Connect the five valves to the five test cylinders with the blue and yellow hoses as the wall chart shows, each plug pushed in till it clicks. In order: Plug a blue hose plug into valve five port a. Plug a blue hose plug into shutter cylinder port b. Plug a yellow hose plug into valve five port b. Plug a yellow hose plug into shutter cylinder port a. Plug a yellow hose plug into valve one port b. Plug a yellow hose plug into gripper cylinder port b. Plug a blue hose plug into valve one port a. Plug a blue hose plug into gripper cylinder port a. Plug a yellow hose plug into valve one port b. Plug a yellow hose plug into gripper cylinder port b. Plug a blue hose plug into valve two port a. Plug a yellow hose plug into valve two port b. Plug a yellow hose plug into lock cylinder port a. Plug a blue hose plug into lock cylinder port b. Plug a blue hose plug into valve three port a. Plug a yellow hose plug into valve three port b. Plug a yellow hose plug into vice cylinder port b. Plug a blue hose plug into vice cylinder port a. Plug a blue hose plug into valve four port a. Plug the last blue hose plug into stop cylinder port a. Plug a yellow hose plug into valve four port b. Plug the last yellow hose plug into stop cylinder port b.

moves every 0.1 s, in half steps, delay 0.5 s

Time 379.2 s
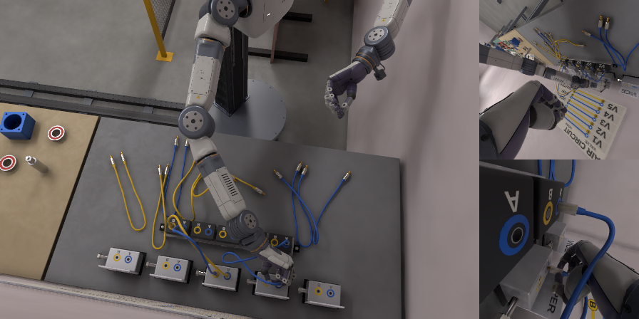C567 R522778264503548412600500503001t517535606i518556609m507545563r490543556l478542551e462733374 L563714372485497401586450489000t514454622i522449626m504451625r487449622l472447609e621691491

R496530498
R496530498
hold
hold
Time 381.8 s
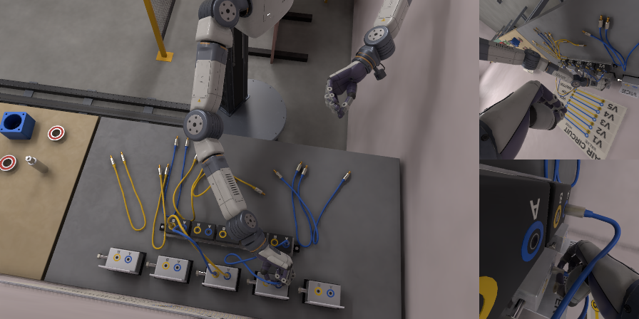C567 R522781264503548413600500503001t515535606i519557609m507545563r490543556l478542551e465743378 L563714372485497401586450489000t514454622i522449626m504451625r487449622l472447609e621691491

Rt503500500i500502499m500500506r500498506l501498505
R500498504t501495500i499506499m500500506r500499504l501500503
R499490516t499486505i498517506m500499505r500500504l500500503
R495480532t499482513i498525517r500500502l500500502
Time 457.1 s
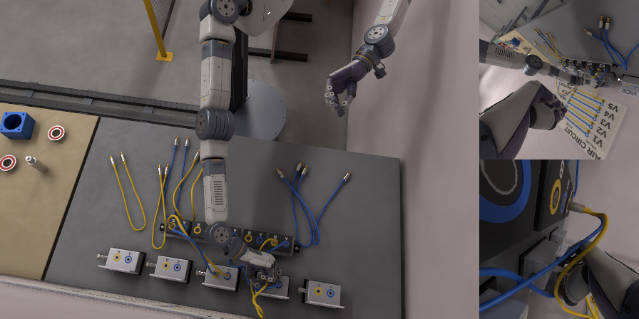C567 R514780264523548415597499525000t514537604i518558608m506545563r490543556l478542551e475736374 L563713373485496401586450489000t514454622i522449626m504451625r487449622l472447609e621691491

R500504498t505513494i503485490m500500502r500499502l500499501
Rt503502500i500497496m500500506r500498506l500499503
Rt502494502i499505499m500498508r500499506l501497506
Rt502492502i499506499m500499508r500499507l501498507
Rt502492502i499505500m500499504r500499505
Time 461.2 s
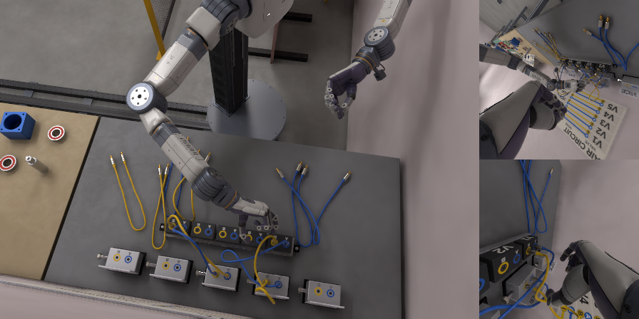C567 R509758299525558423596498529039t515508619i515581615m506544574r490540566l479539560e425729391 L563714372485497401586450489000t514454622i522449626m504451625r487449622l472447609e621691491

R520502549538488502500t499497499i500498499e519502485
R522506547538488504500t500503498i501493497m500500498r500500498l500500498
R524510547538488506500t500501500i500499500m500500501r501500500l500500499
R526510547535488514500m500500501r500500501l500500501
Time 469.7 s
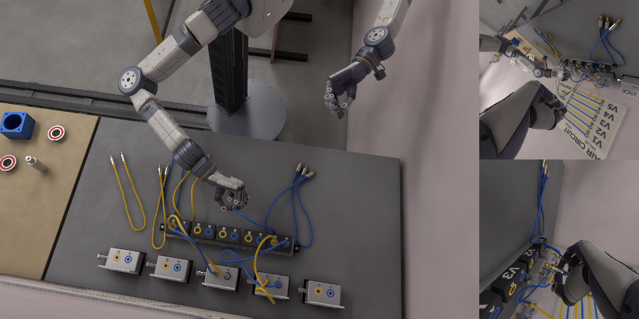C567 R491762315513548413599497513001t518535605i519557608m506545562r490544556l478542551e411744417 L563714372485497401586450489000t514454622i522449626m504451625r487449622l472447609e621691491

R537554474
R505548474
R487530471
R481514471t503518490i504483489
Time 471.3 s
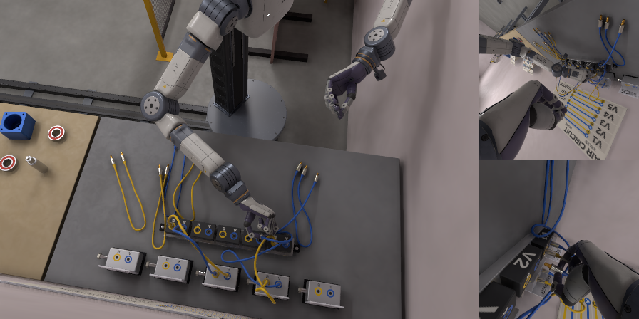C567 R510773297503537407600499503002t519535606i518557608m506545562r490543555l478542551e429751400 L563714372485497401586450489000t514454622i522449626m504451625r487449622l472447609e621691491

R502514502t502513494i503488493
R502516502500500502500t502515492i503486491
R502516506500500510500t502517491i503484490
R502512510499500518500t502516492i503484490
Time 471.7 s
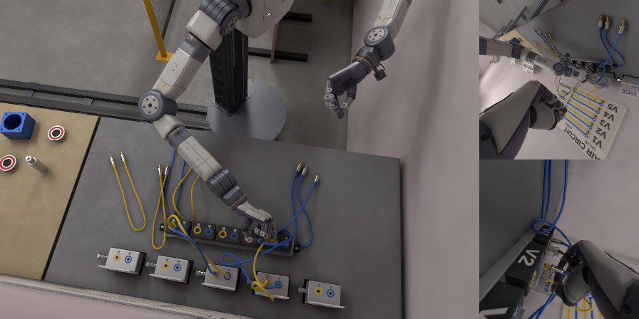C567 R509774294506537407600492503002t518535606i518557608m507545562r490543556l478542551e429747398 L563714372485497401586450489000t514454622i522449626m504451625r487449622l472447609e621691491

R501514512501500514500t503516492
R496518508t503518490i503482488
R494522502t504520488i504480486
R492526500t504520487
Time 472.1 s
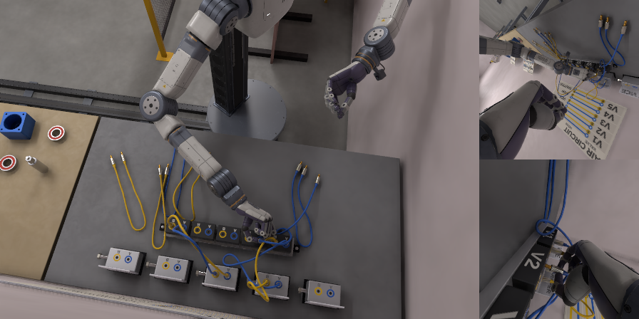C567 R509777294506537407600492503001t517535606i519557608m507545562r490543556l478542551e429749399 L563714372485497401586450489000t514454622i522449626m504451625r487449622l472447609e621691491

R492524500
R492530502
R492532500502500504500
R492536500
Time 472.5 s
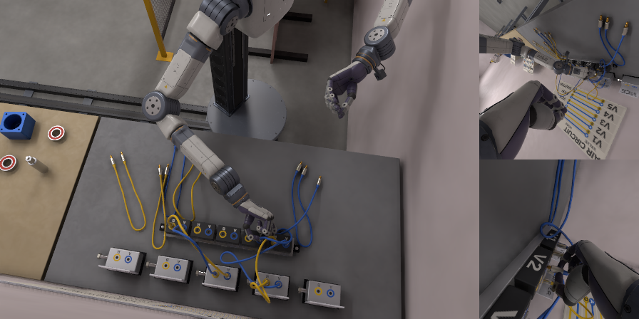C567 R509778296503537407600500503001t516536606i519557608m506545562r490543556l478542551e430752400 L563714372485497401586450489000t514454622i522449626m504451625r487449622l472447609e621691491

R494532498
hold
R492528498
hold
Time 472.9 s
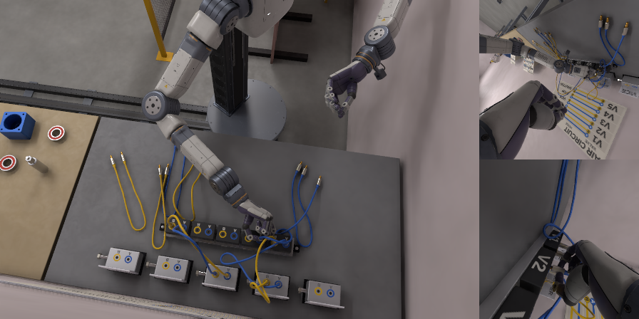C567 R509780296503536407600499503000t516536605i519558608m506545562r490543556l478542551e430752400 L563713373485496401586450489000t514454622i522449626m504451625r487449622l472447609e621691491

hold
R496514500t505518490e504512506
R500502498t504513493i503484491
R500502498t501505498i501494498
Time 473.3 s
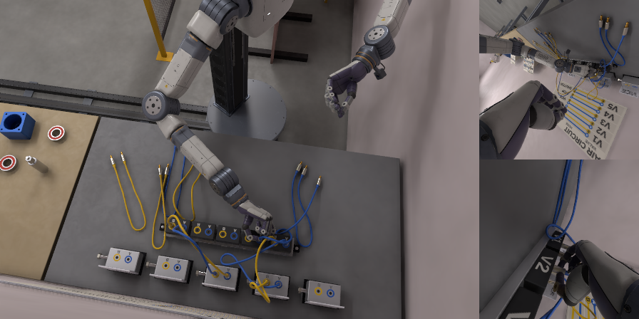C567 R509781296503536407600499503000t515537605i519558608m506545562r490543556l478542551e430752400 L563713373485496401586450489000t514454622i522449626m504451625r487449622l472447609e621691491

R500502498t500499500i500501500
Rt499498500i499503500
Rt499496500i499504500
Rt501494501i499506499m500499505r500498503l501498502
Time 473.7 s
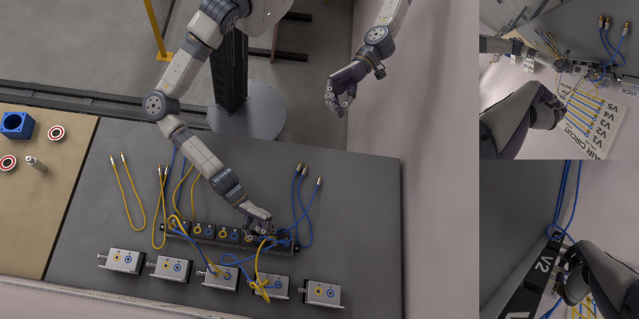C567 R509781296503537407600500503000t515536605i519558608m506545562r490543556l478542551e430752400 L563713373485496401586450489000t514454622i522449626m504451625r487449622l472447609e621691491

Rt503494501m500498507r500499503l501497504
Rt503498501i500502500m500498507r500498506l500499504
R500498504t501495500i499505500m500500506r500499503l500499503
R499492518t499486504i498516505m500500505
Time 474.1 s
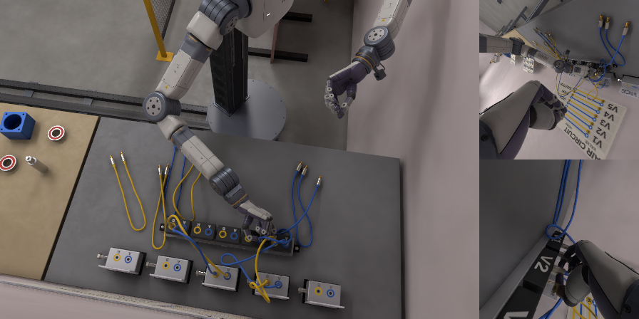C567 R509781296503538407600501503004t514534605i518561608m506545562r490543556l478542551e430753401 L563713372485497401586450489000t514454622i522449626m504451625r487449622l472447609e621691491

R500484534502500500500t498482512i497524516r500500502l501500502
R498470554508502498500t499477517i499524516l501500502
R495456566514504497500t502482512r500500502
R491442572526506495500t500489505i500506502r500500502l500500502
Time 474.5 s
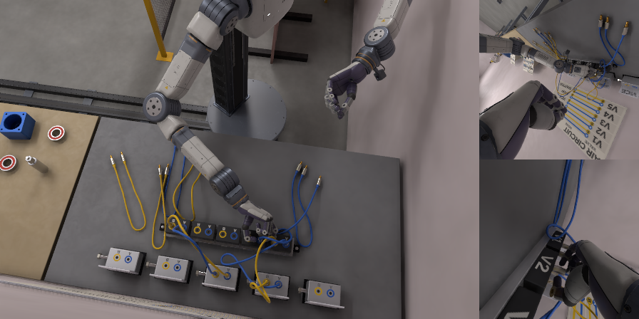C567 R509781296503538407600501503011t517528607i517566608m506543570r490541561l478540555e430753400 L563714372485497401586450489000t514454622i522449626m504451625r487449622l472447609e621691491

R487434571534506494500t499496501i500501500r500500502
R481436563538506492500t499498500
R473444557538508492500t499505500i500495500r500499501
R464452552540508492500t500509496i500488491r500499501e480482507
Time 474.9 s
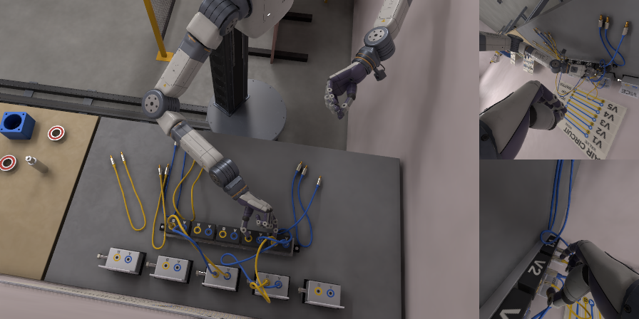C567 R508776304502541409600500502049t516504622i515594625m506543574r490541563l479539557e428756405 L563714372485497401586450489000t514454622i522449626m504451625r487449622l472447609e621691491

R458462550540508492500t500511490i500488489
R454472548540508492500t500512484i501488484
R450480548542508494500t501510486i502490490
R452486546540506494500t501512491i501490494
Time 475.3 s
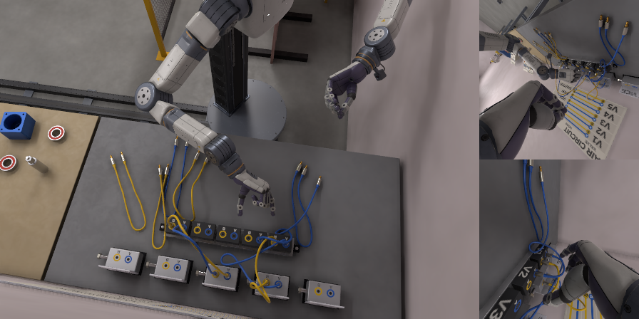C567 R505765318501560420600495498057t515497625i515596625m506543574r490541565l478539559e423753409 L563714372485497401586450489000t514454622i522449626m504451625r487449622l472447609e621691491

R452490546540506492500t501511497i501491499
R452496544540508492500t501510499i501495500
R450500544542508492500i501495500
R448504544542508492500t500498499i501497498
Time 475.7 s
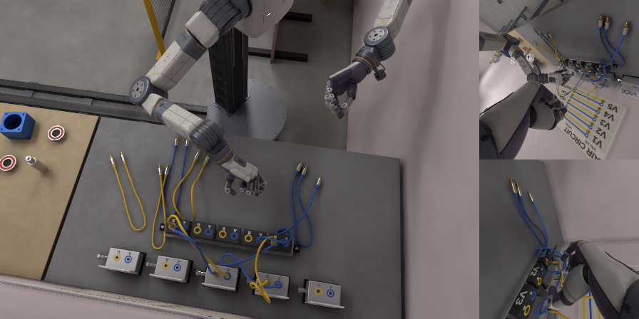C567 R496758330501579439599492490033t516513612i516578611m506543574r490540566l478539559e419751412 L563714372485497401586450489000t514454622i522449626m504451625r487449622l472447609e621691491

R448508544540508494500t500496500i500498500
R448514542540508494500t500501500
R450522542540506492500
R448532540540506492500t500502500i500499500
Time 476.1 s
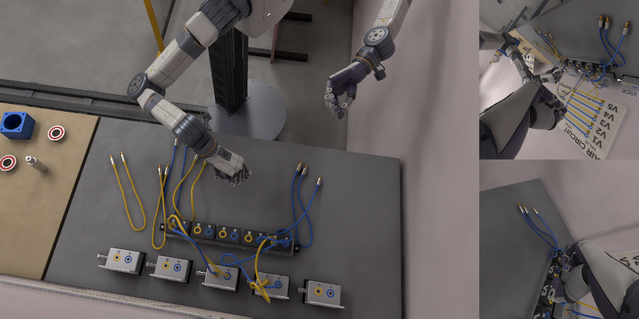C567 R486757340503593462598490483015t517526606i517569608m506543574r490540566l478539559e417751415 L563714372485497401586450489000t514454622i522449626m504451625r487449622l472447609e621691491

R448542538538508494500t500505498i501493497m500500498r500500498l501500499
R450558536540508494500t500501500i500499500m499500500r500501500l501500501
R454570534540508492500m500500501r500500501
R463576528534506494500i499503501e495508528
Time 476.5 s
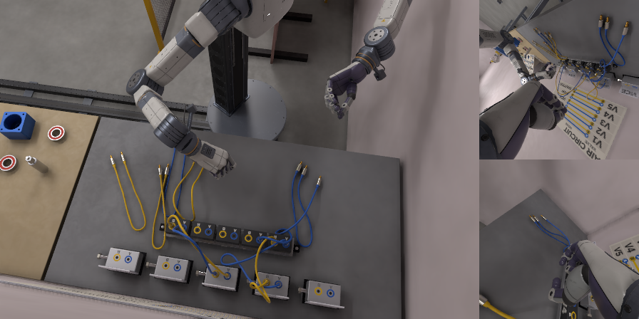C567 R476759350506599489596491475014t517526606i517566608m506543574r490540566l478539559e415752420 L563714372485497401586450489000t514454622i522449626m504451625r487449622l472447609e621691491

R473578523528504497500e497508524
R485570519516502497500i500501500e501512522
R493560516
R499544514
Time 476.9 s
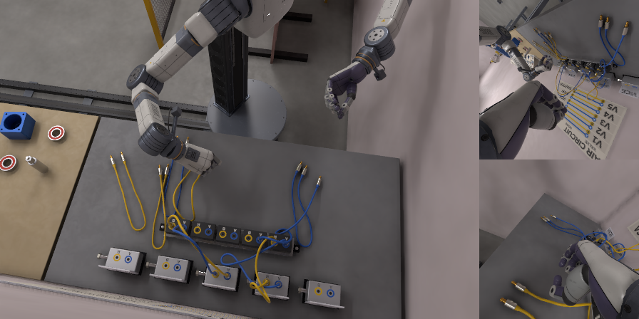C567 R466769359512598516594494468009t517529606i518563607m506543573r490540565l479539559e414755426 L563714372485497401586450489000t514454622i522449626m504451625r487449622l472447609e621691491

R502532510
R502516504
hold
R500500500
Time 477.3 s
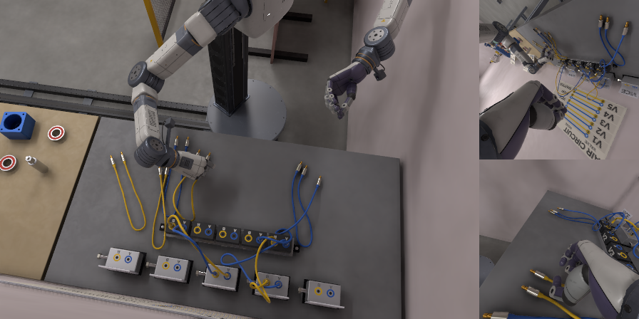C567 R461784364516594531593496464011t517528606i517565608m507543574r490540566l479539560e413757432 L563714372485497401586450489000t514454622i522449626m504451625r487449622l472447609e621691491

hold
R502502502500500502500i500499500
R508512508502504506500
R517524515504508510500
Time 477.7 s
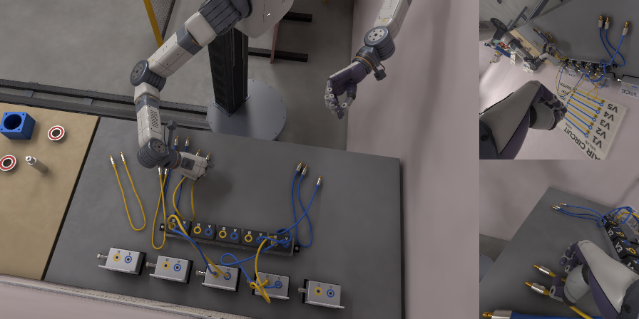C567 R461789366515594531593496464011t517528606i518566608m507543574r490540566l479539560e414760435 L563714372485497401586450489000t514454622i522449626m504451625r487449622l472447609e621691491

R519532521505508512500
R515536521502508510500
R509530516
R504522510500502502500
R500520506t500505500i500495500
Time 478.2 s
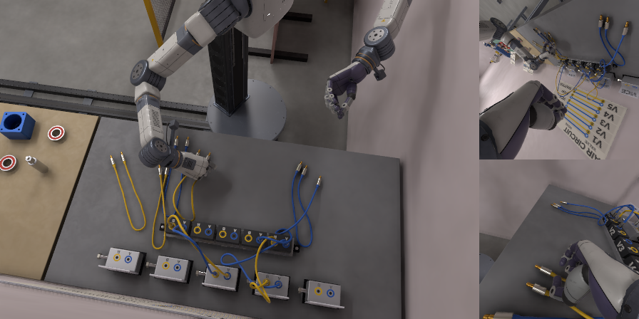C567 R462791367513594532593499463011t517528606i518565608m507543574r490540566l479539560e414760435 L563714372485497401586450489000t514454622i522449626m504451625r487449622l472447609e621691491

hold
Ri500495500
Rt500502500i500496501
Rt500499500i500501501
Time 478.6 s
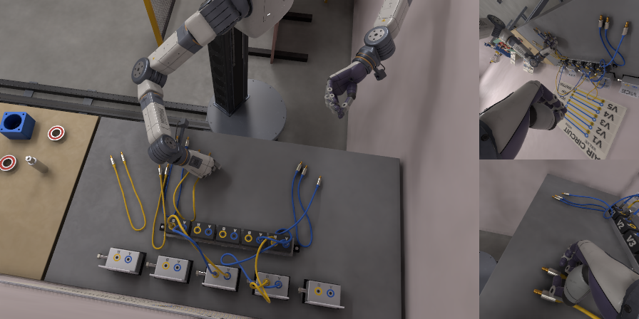C567 R465796370509594532591505459010t517529606i518565608m507543574r490540566l479539560e414761439 L563713372485497401586450489000t514454622i522449626m504451625r487449622l472447609e621691491

Rt501503498i501497499m500500499r500500498l500500499
Rt501509495i501492496m500500497r500500497l500500497
R498502502t501513493i502488494r500500497
R498500502m500500497r500500497l501500497
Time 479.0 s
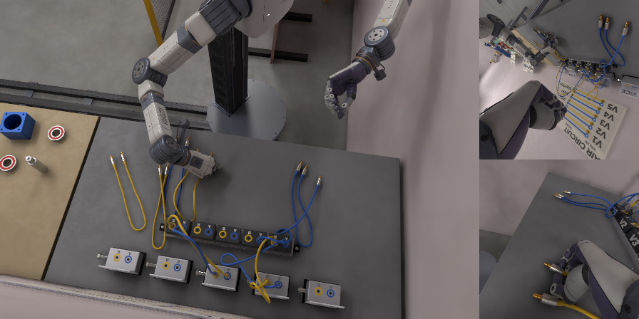C567 R465798371509594532591505459003t517533606i518560607m507543574r490540566l479539560e415761439 L563714372485497401586450489000t514454622i522449626m504451625r487449622l472447609e621691491

R498494500t501513494i502488494m500500497r500500497
R498488500t501509497i502491497m500500497r500500497l500500498
R500478498t501504499i500495499m500500497r500500497l500500498
R500474500m500500497r500500497l500500498
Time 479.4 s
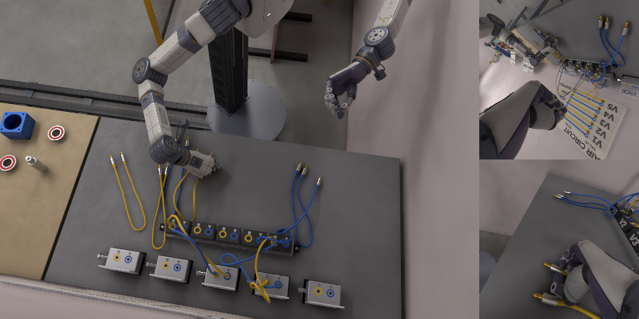C567 R465798371510594533591505459001t518534605i519558606m507543572r490540564l479539558e415762440 L563714372485497401586450489000t514454622i522449626m504451625r487449622l472447609e621691491

R502482500i499494497m500500497r500501497l500501498
Rm500500497l500501498
hold
Ri501494497m500501498r499501499l500501498
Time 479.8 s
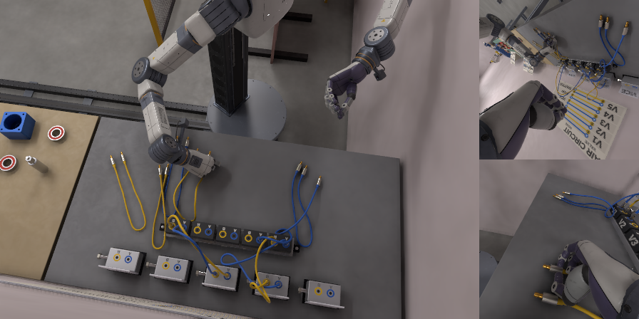C567 R465796371509594533591505459000t517535605i521558607m507543569r491540561l479540555e414761440 L563714372485497401586450489000t514454622i522449626m504451625r487449622l472447609e621691491

R500496500t501507497i502493496l500501499
R500478498t501508496i502491495m500501499r499501499
R502456496t501509496m500501499r500502499
R505434488t501510496i501490495
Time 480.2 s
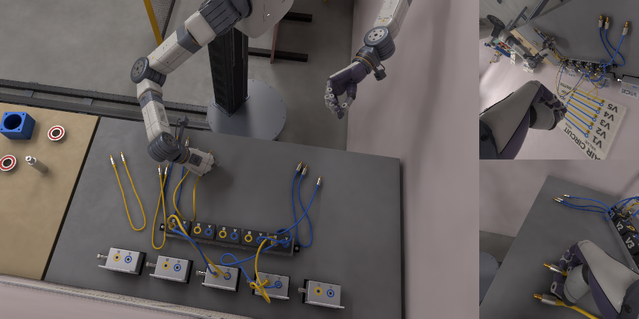C567 R465793371509594533591505459001t518534606i518558607m507543565r491541557l479541552e414760439 L563714372485497401586450489000t514454622i522449626m504451625r487449622l472447609e621691491

R511420477
R520416459
R527420443498500500500
R529438437488494501500
R529458443474490501500
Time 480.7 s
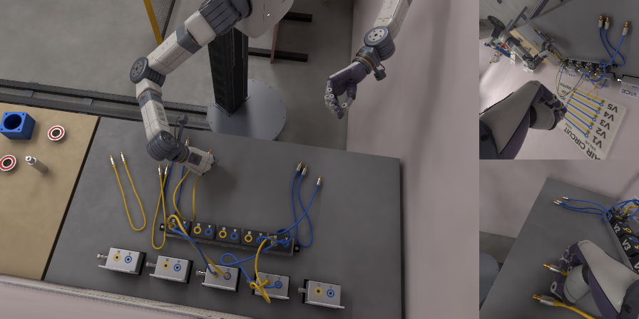C567 R465789371509594533591505459002t518534606i519557607m507545563r490542556l478542551e413759438 L563714372485497401586450489000t514454622i522449626m504451625r487449622l472447609e621691491

R526474451466488504500t501511495i502489494
R522480457462488504500
R520486461462486502500t501510495i502490494
R520490463462486502500
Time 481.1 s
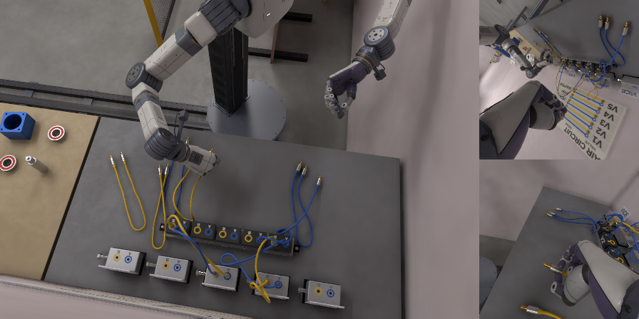C567 R468773363509594532591505459002t518535606i518557607m507545563r490543556l478542551e413754426 L563714372485497401586450489000t514454622i522449626m504451625r487449622l472447609e621691491

R520494465462486502500e502502498
R520494465460486502500
R517496467462488504500
R517496467462488504500
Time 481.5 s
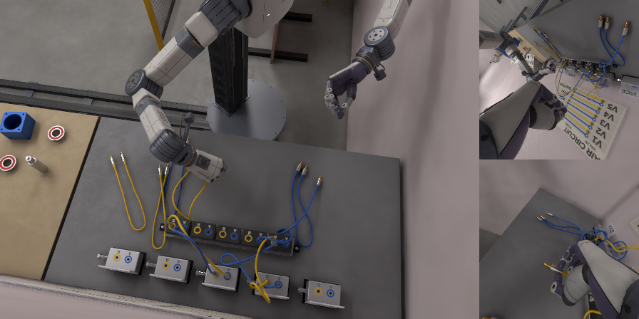C567 R474766352506599512594499466002t518535606i518557607m507545563r490543556l478542551e415751418 L563714372485497401586450489000t514454622i522449626m504451625r487449622l472447609e621691491

R517498469462486502500
R519498469462486502500
R517500469462488502500
R517502467462486502500
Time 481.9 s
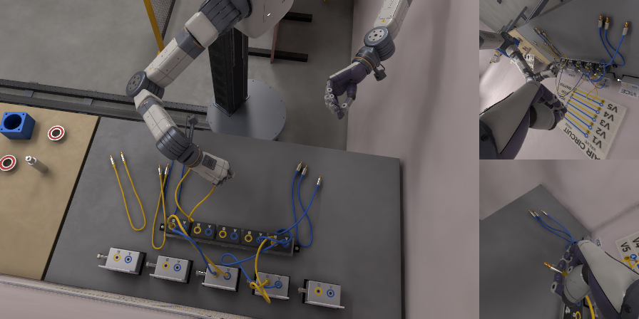C567 R478764343504599486597493477002t518534606i518557607m507545563r490543556l478542551e416751417 L563714372485497401586450489000t514454622i522449626m504451625r487449622l472447609e621691491

R517502467462486502500
R517500467462486502500
R517500467462488504500
R516502465464488504500
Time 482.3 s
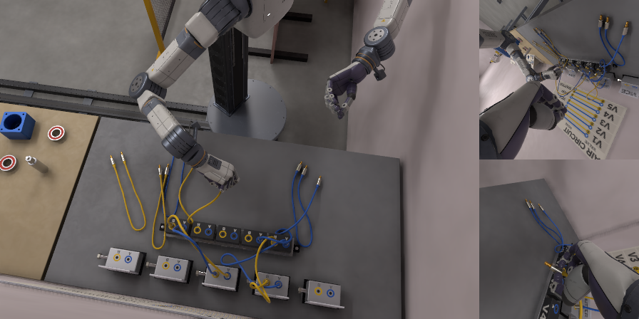C567 R481763336505592461599490488002t518534606i518557607m507545563r490543556l478542551e417754418 L563714372485497401586450489000t514454622i522449626m504451625r487449622l472447609e621691491

R518502461462486502500
R518502459462486502500
R518500457462486502500
R522500453464488504500
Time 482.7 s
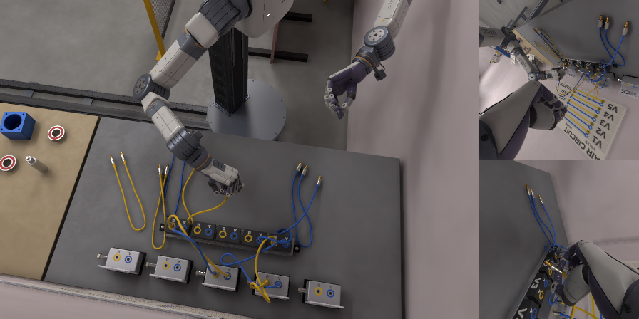C567 R485763328508578438599490500002t518534606i518557607m507545563r490543556l478542551e419758419 L563714372485497401586450489000t514454622i522449626m504451625r487449622l472447609e621691491

R525498445466488504500
R529502439470490501500
R524526449482494501500t500510496
R516552465t500512495i502488492
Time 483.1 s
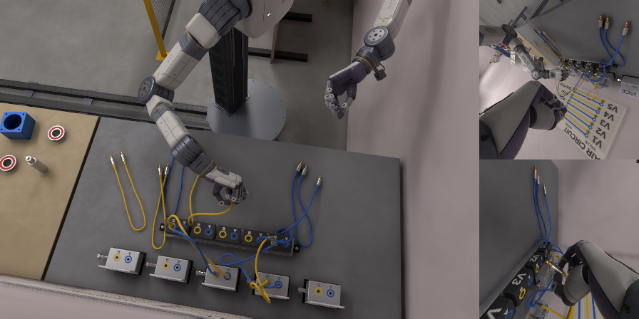C567 R489763319513560421599493512002t519534606i518557607m507545563r490543556l478542551e423761419 L563714372485497401586450489000t514454622i522449626m504451625r487449622l472447609e621691491

R515554473t500511495i502489493
R519538471t500509496
R521516473t502511495i498489493
R517506477t501510496i502490494
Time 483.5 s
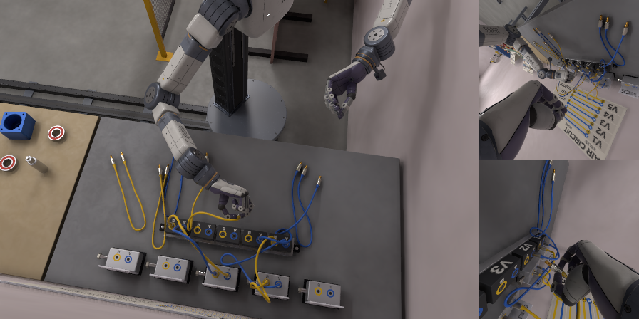C567 R494762308520540411598499521002t519534606i518557607m507545563r490543556l478542551e428763414 L563714372485497401586450489000t514454622i522449626m504451625r487449622l472447609e621691491

R509500486t501510496
hold
R500498500
hold
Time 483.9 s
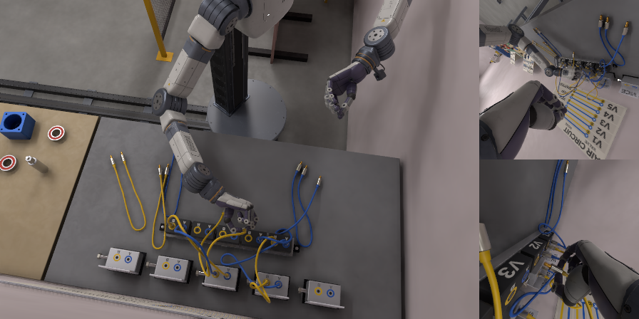C567 R498771301520538410598500522002t517534606i518557607m507545563r490543556l478542551e434765411 L563714372485497401586450489000t514454622i522449626m504451625r487449622l472447609e621691491

hold
R504504492490492500500
R505508488484484501500
R504512490486488501500
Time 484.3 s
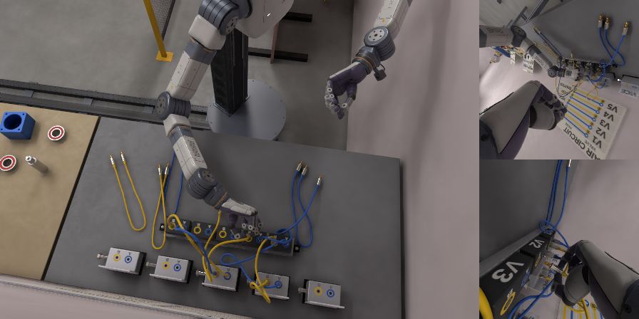C567 R500772298520538410598500522002t518534607i518557607m507545563r490543556l478542551e436765408 L563714372485497401586450489000t514454622i522449626m504451625r487449622l472447609e621691491

R502512498494494500500
R500512502
R500510504
R500510502
